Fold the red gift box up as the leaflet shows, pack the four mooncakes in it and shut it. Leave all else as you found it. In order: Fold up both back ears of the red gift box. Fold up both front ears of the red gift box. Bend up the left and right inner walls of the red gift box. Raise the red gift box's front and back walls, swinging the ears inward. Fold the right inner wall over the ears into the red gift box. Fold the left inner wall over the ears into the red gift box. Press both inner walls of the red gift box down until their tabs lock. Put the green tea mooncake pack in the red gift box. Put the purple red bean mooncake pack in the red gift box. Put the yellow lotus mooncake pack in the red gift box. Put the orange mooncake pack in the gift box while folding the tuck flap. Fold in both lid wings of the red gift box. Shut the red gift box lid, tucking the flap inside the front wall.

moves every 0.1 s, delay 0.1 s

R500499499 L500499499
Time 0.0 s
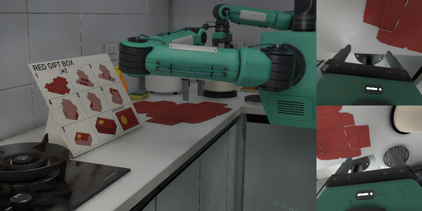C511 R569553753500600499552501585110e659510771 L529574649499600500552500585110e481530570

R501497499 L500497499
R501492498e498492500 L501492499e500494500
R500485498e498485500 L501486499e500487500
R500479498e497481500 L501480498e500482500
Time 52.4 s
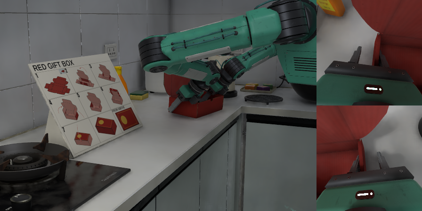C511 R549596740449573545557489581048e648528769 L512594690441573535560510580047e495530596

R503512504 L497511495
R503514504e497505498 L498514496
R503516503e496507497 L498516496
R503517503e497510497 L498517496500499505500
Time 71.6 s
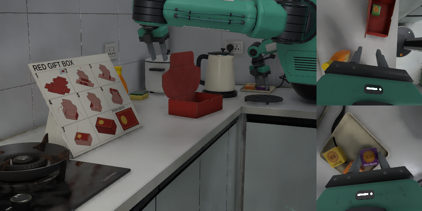C511 R640597837527595514549500413051e693518771 L498541677522593530581500441044e492495567

R500472496501499500500
R495465487501492500500
R488472473500481500500
R482481461500472499500e517490496
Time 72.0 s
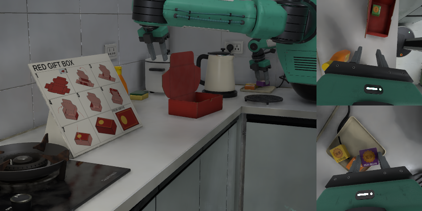C511 R639588834526595517554501416051e697514771 L498541677522593530581500441044e492495567

R479487454500467499500
R477489450500465500500
R476490450500465500500
R474491449499465500500
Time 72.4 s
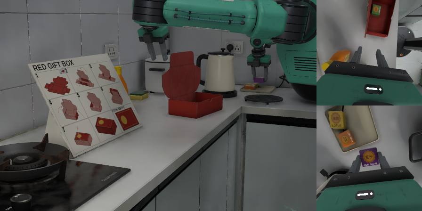C511 R630582816516595527587500450051e706511768 L498541677522593530581500441044e492495567

R472491449499467500500
R469493449500470500500e492499503
R465495450500474500500e484500506
R462495452500478500500e474500509
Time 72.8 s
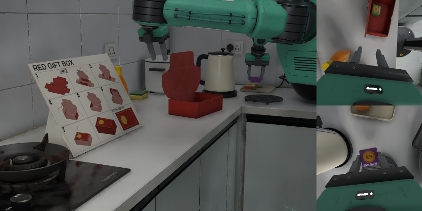C511 R617579793501595531600500498051e708511768 L498541677522593530581500441044e492495567

R459498452500480500500
R457498452500482500500
R456498452499483500500
R456498452499483500500e453504508
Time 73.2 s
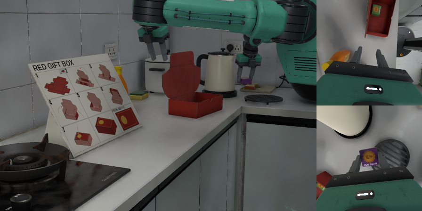C511 R599578773491595530596500529051e694512772 L498541677522593530581500441044e492495567

R457498452500483500500e449504505
R457498453500484500500e446503502
R457499453500484501500
R456499454500485501500
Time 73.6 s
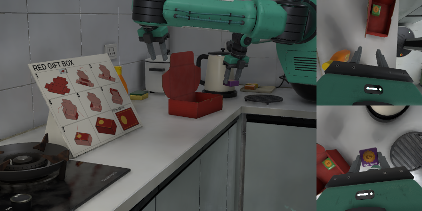C511 R579577752485595526585499553051e672513774 L498541677522593530581500441044e492495567

R455499455500487500500e443506492
R454500456500489500500e441502488
R453501456500490501500
R453501458500492501500
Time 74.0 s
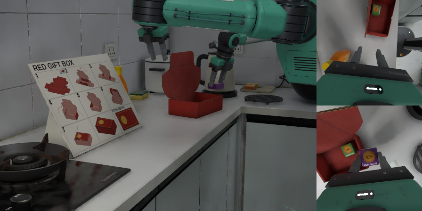C511 R558578732479595522572499569051e646515770 L498541677522593530581500441044e492495567

R453501460500493500500e444505475
R452501460500492500500e446502472
R452501460500492501500e451503470
R465500469500495501500e464504475
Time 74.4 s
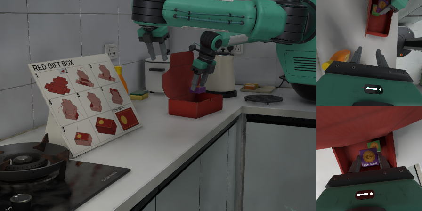C511 R536579714477595520563499578051e621517760 L498541677522593531581500441044e492495567

R485499486e484502488
R498499498499499501500
hold
hold
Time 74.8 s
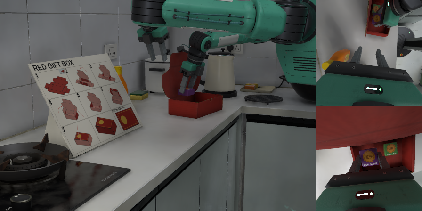C511 R526579706476595518559500581051e612518753 L498541677522593531581500441044e492495567

R501515502
R500531503
R500536503
R500533503e500516496
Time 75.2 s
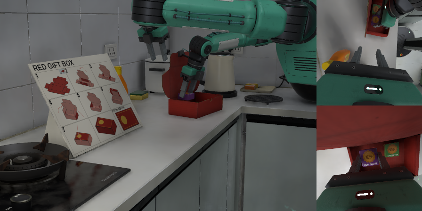C511 R526586706476595518559500581051e612522753 L498541677522593531581500441044e492495567

R501524501
R501513500
R502506499
hold
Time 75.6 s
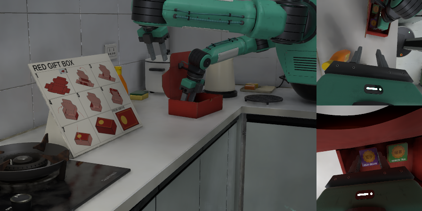C511 R526597707476595518559500581051e612527751 L498541677522593531581500441044e492495567

hold
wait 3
R501498501
R502499501
R502499501
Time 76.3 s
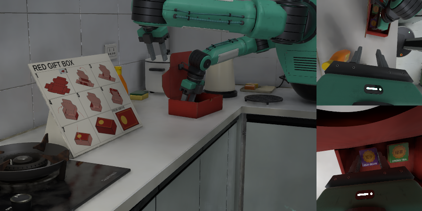C511 R526598707475595518559500581051e612528751 L498541677522593531581500441044e492495567

hold
hold
R501499500500500500511
hold
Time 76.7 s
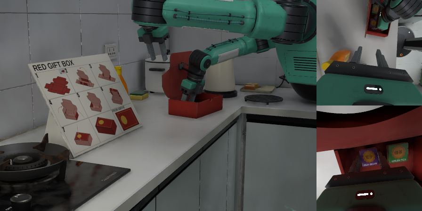C511 R526598707476595518559500581051e613528752 L498541677522593531581500441044e492495567

hold
hold
R501495500
R502477499
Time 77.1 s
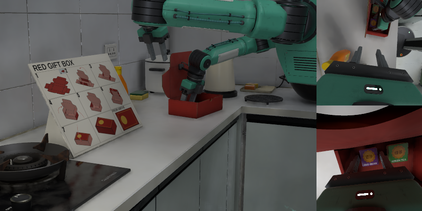C511 R526598707476595518559500581062e612528752 L498541677522593531581500441044e492495567

R505459500
R513458506e509477512
R522467514
R534481526
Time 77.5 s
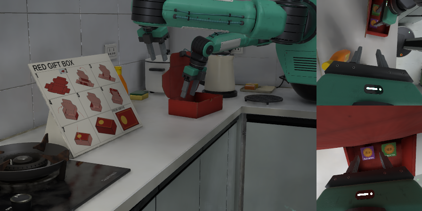C511 R529582709475595518559500581062e614521755 L498541677522592531581500441044e492495567

R544491535500501500500
R548495539e553494527
R548496539500501500500e555491524
R547496538
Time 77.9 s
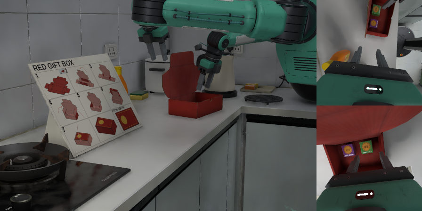C511 R548578724475595518560500580062e634517766 L498541677522593531581500441044e492495567

R546497539
R545497542500501500500
R543498543500502500500e557492507
R541499543501502499500
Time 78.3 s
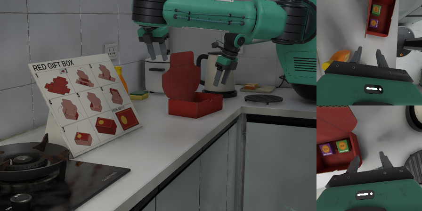C511 R568577742475595518561501580062e661515773 L498541677522593531581500441044e492495567

R540500545501502499500
R539500545
R540500546500502500500
R539500545e545495491
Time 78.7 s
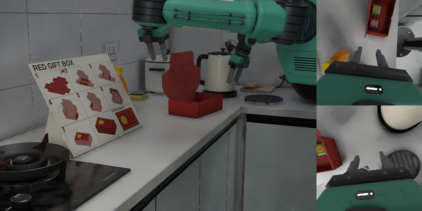C511 R586577762476595519562500578062e686512773 L498541677522593531581500441044e492495567

R538500545500502500500e542494490
R538500546e538495489
R537500546501502500500e532496489
R534500548
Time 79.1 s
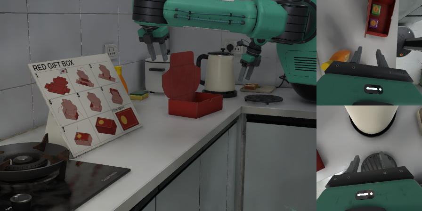C511 R603578783476595519564501576062e706510768 L498541677522593531581500441044e492495567

R530502550500501500500
R525503552500502500500
R521504555
R516505557501501499500
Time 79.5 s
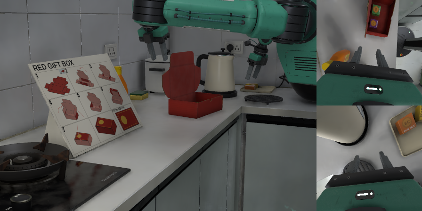C511 R616579806477595520566501575062e715509765 L498541677522593531581500441044e492495567

R513505556501501499500
R513505557501502500500e480501509
R513505557
R513505558501501500500
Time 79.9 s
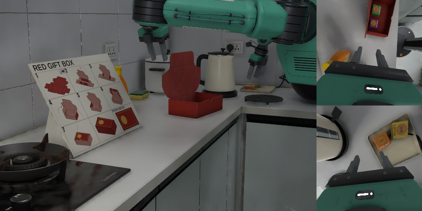C511 R623582832477595520568500574062e710510767 L498541677522593530581500441044e492495567

R512506556500501500500
R512505555501502500500
R511505552
R507503533
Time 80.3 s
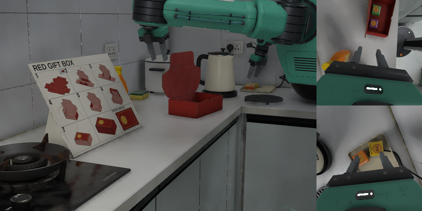C511 R629585857478595521569500572062e697513771 L498541677522593530581500441044e492495567

hold
hold
hold
hold
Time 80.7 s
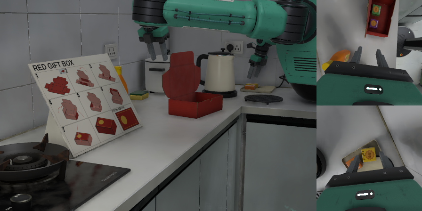C511 R630586863478595521569500572062e689515772 L499541677522593530581500441044e492495567

R499499499
R499505498500501500500
R500517497
R501524496500501500500
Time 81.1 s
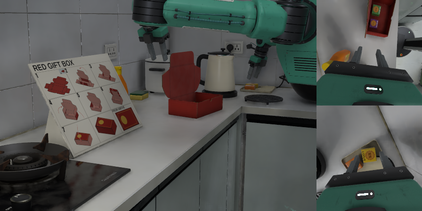C511 R630588863478595522570500572062e689516772 L498541677522593530581500441044e492495567

R501524497e489509501
R500517498
hold
R501500498
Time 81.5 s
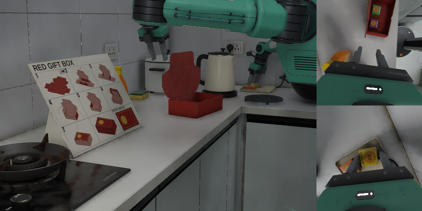C511 R630598862478595521570500571062e686519772 L498541677522593530581500441044e492495567

hold
hold
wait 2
R499498497
hold
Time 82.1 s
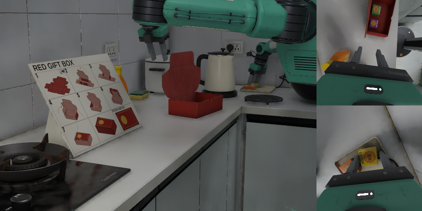C511 R630598862478595522570500571062e686520772 L498541677522593530581500441044e492495567

hold
hold
R500498498500500500496
hold
R500498499500500500496
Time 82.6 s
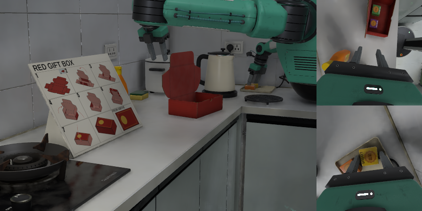C511 R630598862478595522570500571059e687519772 L498541677522593530581500441044e492495567

hold
R500498498500500500496
hold
R501498499500500500496
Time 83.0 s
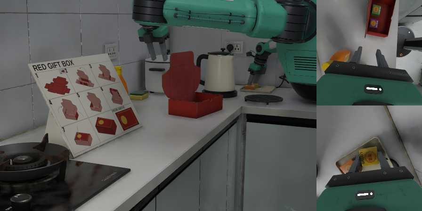C511 R630598862478595521570500571052e687519772 L498541677522593530581500441044e492495567

hold
R500490497
R499473495
R497465486
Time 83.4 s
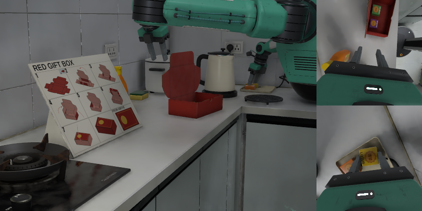C511 R630596862478595521570500571051e687519772 L498541677522593530581500441044e492495567

R493471469
R490481453500499500500
R488488444500498500500
R486490439e527490492
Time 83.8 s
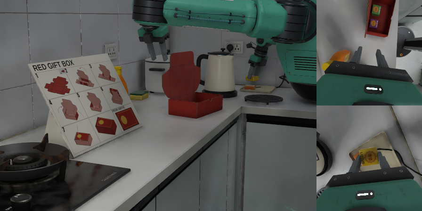C511 R627585850478595522570500572051e700513770 L498541677522593530581500441044e492495567

R485492437499498500500
R485492437
R486492437499498500500
R485492438
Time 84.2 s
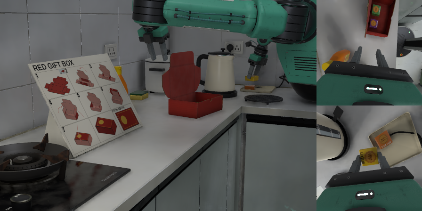C511 R620581823478595521568499573051e711509766 L498541677522593530581500441044e492495567

R482492440500498501500
R478494442
R473496444499498500500e482499508
R468497446
